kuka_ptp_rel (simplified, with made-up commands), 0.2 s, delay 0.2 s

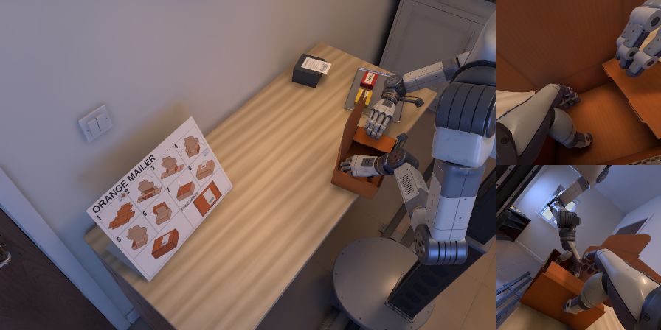R joints 6 43 -48 80 -46 68 56, 292 -122 85, -10 69 -72, -14 70 70, 76, tips 15 -2 125, 21 89 126, 4 89 125, -13 88 122, -28 89 109. L joints -20 14 -51 102 135 57 -91, 276 11 19, 10 -23 -97, -96 -28 -3, 68, tips 15 -5 124, 21 -88 125, 4 -89 125, -12 -89 121, -25 -80 110. Torso joints 938. Base. Camera 54 896 1103, 40 -48 -78, -77 -64 0

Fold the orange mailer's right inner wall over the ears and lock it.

R: PTP_REL {A1 1.07, A2 1.45, A3 -1.93, A4 3.62, A5 -4.52, A6 -5.29, A7 3.87}
R: GRIP(52.6)
R: SET_thumb({thumb_x -0.7, thumb_y -6.7, thumb_z 0.0})
R: SET_index({index_x 0.0, index_y 0.4, index_z -0.4})
R: SET_middle({middle_x 0.0, middle_y -3.3, middle_z 0.3})
R: SET_ring({ring_x 0.0, ring_y -7.1, ring_z 0.0})
R: SET_little({little_x 0.1, little_y -7.0, little_z 0.0})
L: GRIP(69.1)
L: SET_little({little_x -1.5, little_y 0.8, little_z -0.1})
